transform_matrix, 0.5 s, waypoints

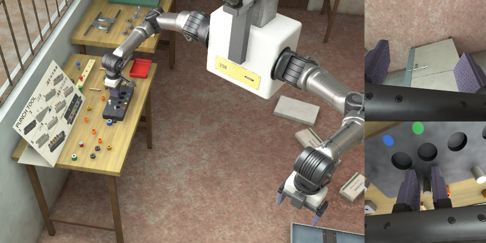R 246 -543 41, 0 0 -100, 94 33 0, 19. L 577 511 437, 0 0 -100, 0 100 0, 94. Base. Camera 1327 685 1428, -57 -44 -70, -62 78 2
right matrix: -0.331 0.944 0.003 0.246 0.944 0.331 -0.001 -0.543 -0.002 0.003 -1.000 0.041; gripper: 0.019
left matrix: -1.000 -0.001 0.000 0.577 -0.001 1.000 0.000 0.511 0.000 0.000 -1.000 0.437; gripper: 0.094
base: 0.000 0.000 0.000

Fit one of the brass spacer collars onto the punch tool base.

right matrix: -0.323 0.946 0.004 0.262 0.946 0.323 -0.001 -0.548 -0.002 0.003 -1.000 0.081; gripper: 0.034
left matrix: -1.000 -0.001 0.000 0.577 -0.001 1.000 0.000 0.511 0.000 0.000 -1.000 0.436
